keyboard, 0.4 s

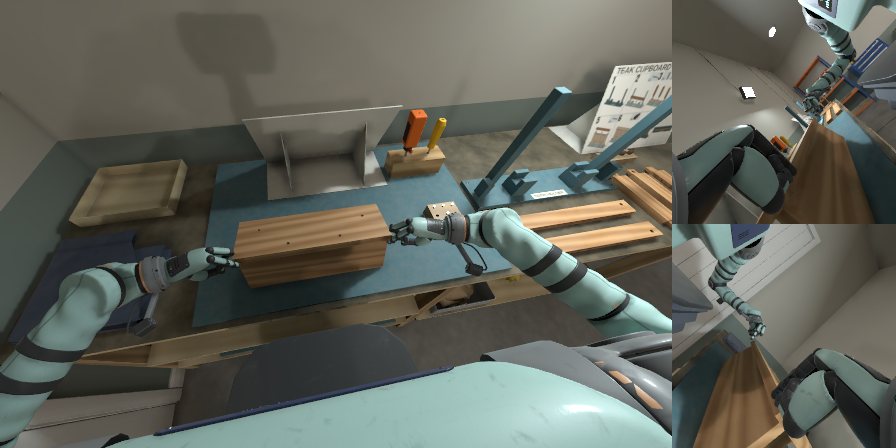R 132 442 253, -64 77 9, -76 -64 10, 0, tips 18 37 68, 15 41 105, 5 37 62. L -208 442 193, 56 77 30, -68 64 -36, 0, tips 18 -37 68, 15 -39 104, 5 -36 63. Base. Head -10 52. Camera 596, 1 83 56, 100 -1 0

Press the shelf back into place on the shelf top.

R> d25 r3 w16 k4 e1 l3 L> a30 r20 w3
